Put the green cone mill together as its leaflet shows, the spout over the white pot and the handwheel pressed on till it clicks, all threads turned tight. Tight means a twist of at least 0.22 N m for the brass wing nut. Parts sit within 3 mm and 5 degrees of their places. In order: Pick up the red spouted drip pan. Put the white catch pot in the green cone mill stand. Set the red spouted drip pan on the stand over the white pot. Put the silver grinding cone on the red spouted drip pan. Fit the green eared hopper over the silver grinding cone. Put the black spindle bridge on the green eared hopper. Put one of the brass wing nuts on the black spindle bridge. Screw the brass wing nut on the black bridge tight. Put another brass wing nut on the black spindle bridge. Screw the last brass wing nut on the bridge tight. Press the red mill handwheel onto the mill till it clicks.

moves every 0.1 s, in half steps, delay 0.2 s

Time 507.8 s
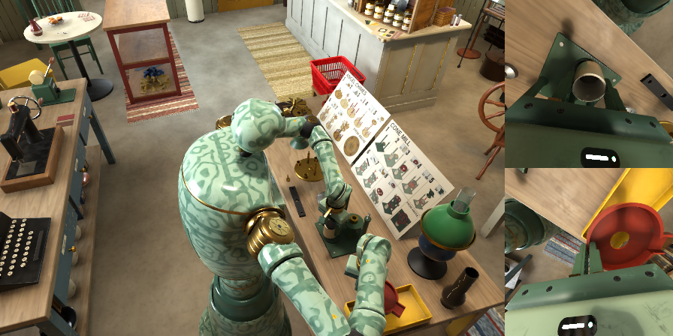C543 R574758380500600500590500456004e547699310 L565777450501600500441501580051e549704515

L506504498
L508508497
L508512497
L508512497
L511512498503500501500
L511512498
L509512499
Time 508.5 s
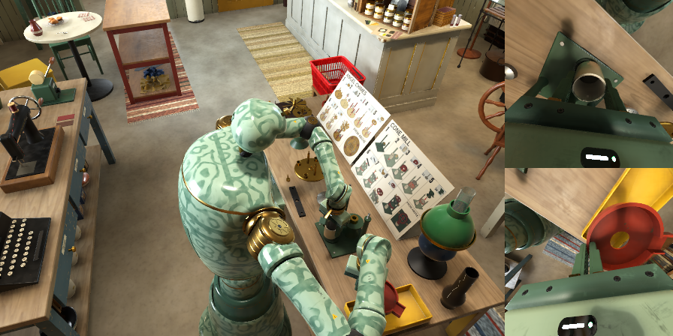C543 R574758380500600500590500456004e547699310 L566779450501600500441500580051e550705514

L509512499
L508512497
L506514498
L506514498
L504514499
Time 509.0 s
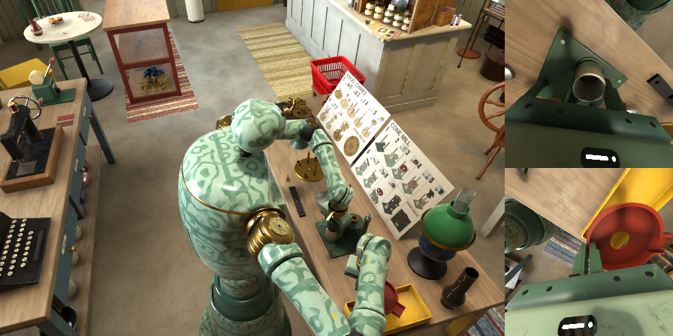C543 R574758380500600500590500456004e547699310 L567781450500600501441499580051e550707513

L503514498
L503514498
R502502496 L503502498
hold
hold
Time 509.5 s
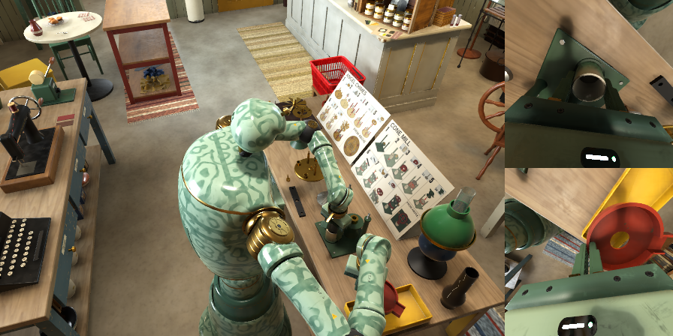C543 R574758380500600500590500456004e547699310 L567783450501600501441500580051e549708513

hold
hold
hold
L505504497500500500515
hold
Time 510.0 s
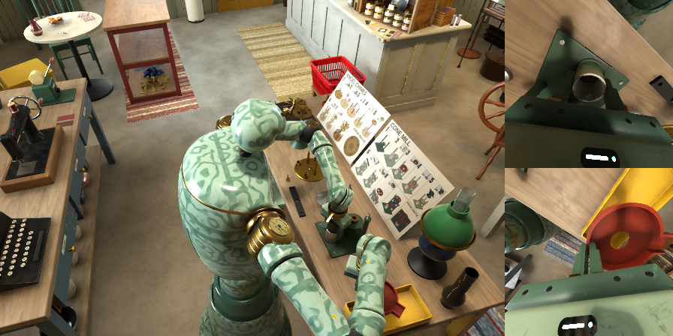C543 R574758380500600500590500456004e547699310 L567783450500600501441500580051e549708513

hold
L504502499
R502500506499504498500 L504500499
R487498539499530498500 L504484499
R471494576499556498500 L501466502
